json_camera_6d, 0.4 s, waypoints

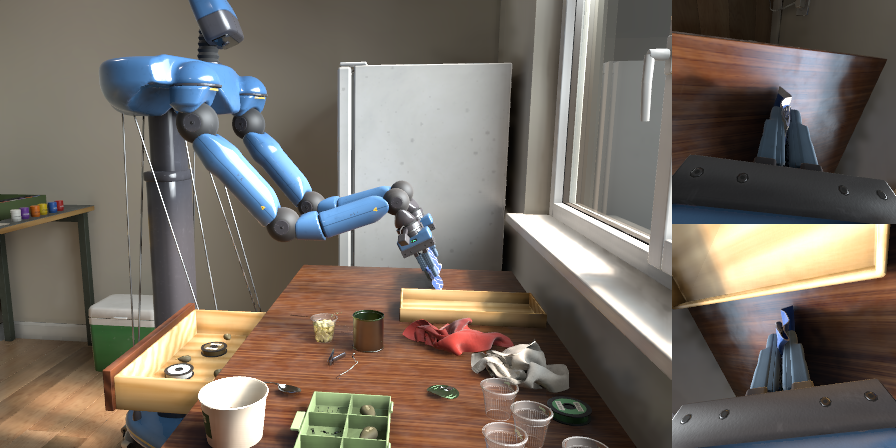R 267 137 1543, 45 89 7, -87 43 24, 7. L 312 96 1783, 46 89 7, 87 -43 -24, 7. Base. Camera 1215, 0 -99 -17
{"right": {"position": [0.267, 0.137, 1.543], "rotation": [-0.180, 0.170, -0.969, -0.873, 0.426, 0.237], "gripper": 0.007}, "left": {"position": [0.312, 0.096, 1.783], "rotation": [0.179, -0.168, 0.969, 0.871, -0.432, -0.236], "gripper": 0.007}, "base": [0.000, 0.000, 0.000]}

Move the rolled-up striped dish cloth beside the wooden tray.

{"right": {"position": [0.255, 0.141, 1.546], "rotation": [-0.179, 0.171, -0.969, -0.898, 0.374, 0.232], "gripper": 0.005}, "left": {"position": [0.299, 0.100, 1.785], "rotation": [0.179, -0.172, 0.969, 0.897, -0.377, -0.233], "gripper": 0.006}, "base": [0.000, 0.000, 0.000]}
